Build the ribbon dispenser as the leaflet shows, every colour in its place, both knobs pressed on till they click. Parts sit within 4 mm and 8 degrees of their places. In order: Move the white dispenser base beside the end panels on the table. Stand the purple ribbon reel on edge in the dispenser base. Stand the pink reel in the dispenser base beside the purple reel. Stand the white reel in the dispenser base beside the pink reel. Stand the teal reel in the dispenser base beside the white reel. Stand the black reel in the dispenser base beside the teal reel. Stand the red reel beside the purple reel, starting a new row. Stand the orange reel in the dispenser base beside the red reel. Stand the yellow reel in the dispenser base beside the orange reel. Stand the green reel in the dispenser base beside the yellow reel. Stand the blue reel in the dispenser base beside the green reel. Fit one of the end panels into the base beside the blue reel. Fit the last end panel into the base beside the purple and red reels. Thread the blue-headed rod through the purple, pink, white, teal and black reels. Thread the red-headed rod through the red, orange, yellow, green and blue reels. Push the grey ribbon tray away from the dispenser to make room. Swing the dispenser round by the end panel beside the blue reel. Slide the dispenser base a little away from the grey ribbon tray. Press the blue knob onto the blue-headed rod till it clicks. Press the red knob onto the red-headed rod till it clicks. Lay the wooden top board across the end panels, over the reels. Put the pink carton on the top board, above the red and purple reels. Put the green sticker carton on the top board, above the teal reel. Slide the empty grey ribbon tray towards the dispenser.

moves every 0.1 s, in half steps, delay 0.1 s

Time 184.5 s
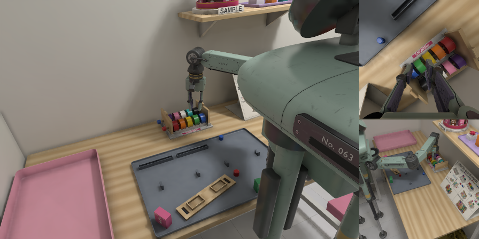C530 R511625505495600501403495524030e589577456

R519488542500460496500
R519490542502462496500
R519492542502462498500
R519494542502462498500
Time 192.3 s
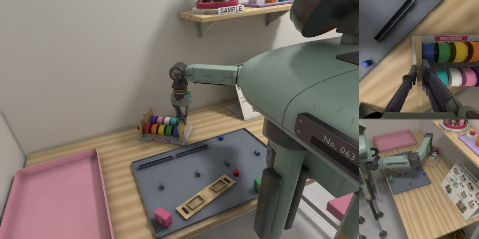C530 R494638490501600499406501534010e578582459

R458510467500530508500
R456510467500532508500
R454510465500532510500
R456510469500534510500
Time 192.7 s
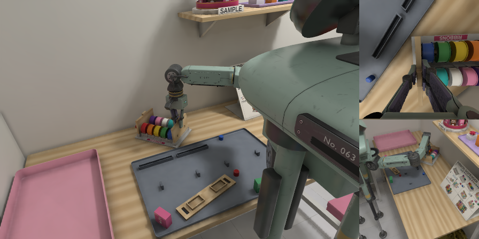C530 R489638485500600498414501550011e575582459

R456508471500534508500
R456508471500534506500
R456508471500534506500
R458508473502534506500
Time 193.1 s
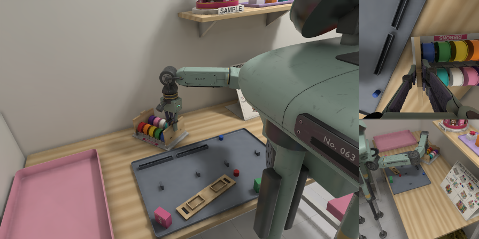C530 R482638480499600498425501566011e571581460

R456508475502534506500
R456508477500534504500
R454508479500536504500
R454506481500536504500
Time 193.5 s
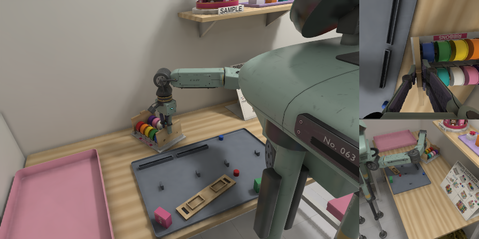C530 R476638475499600498438501578012e566581460

R452506485500534504500
R454506489502532504500
R456506491502532504500
R464506494502528504500
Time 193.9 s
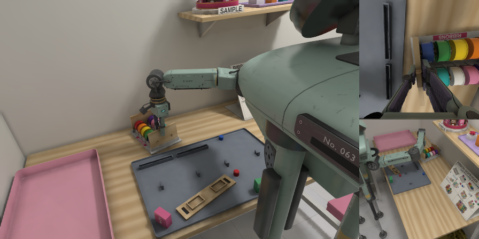C530 R469638473499600497453502588012e560580459

R472508498502520506500
R482506500502514506500
hold
R494506502502510502500
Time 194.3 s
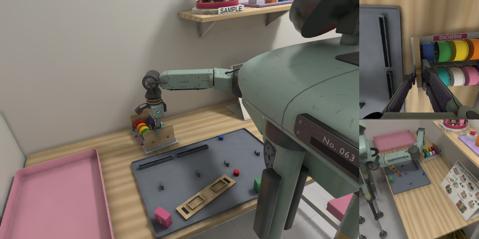C530 R465638472498600498460501592011e556580459

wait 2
R494506502
R492506500
R488506498
R482506496
R478506494
R474506492
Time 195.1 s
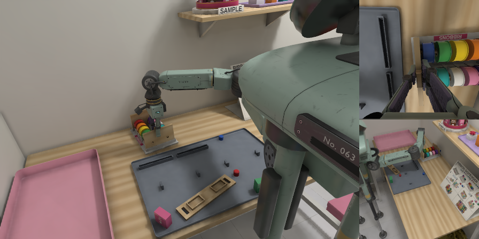C530 R465638472498600498461501592011e555580459

R476506494
R480506494
R484506496
R484506496
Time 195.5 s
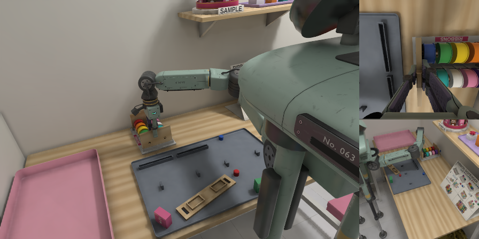C530 R462638470498600498462501592010e552580458

R484506496
hold
hold
hold
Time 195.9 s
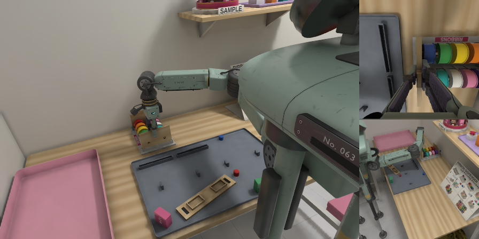C530 R461638470499600498462501593010e551579458

hold
hold
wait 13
R490508498500504504500
R494508498500502504500
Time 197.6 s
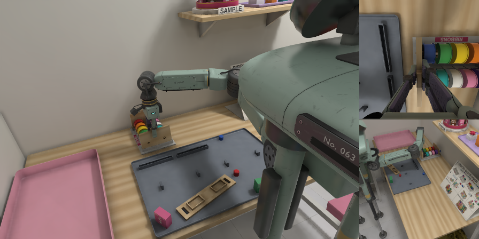C530 R461638470499600498462501593010e551579458

R498508498502500502500
R502508500502498498500
R504506500502498496500
R504506502502498496517
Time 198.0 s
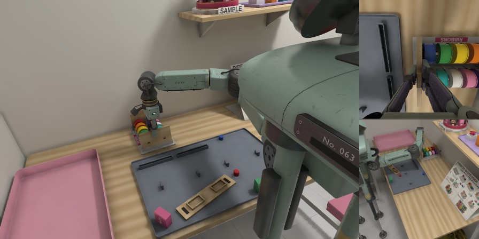C530 R462638470498600499461500592010e552579458

hold
hold
hold
R500504502500500498500
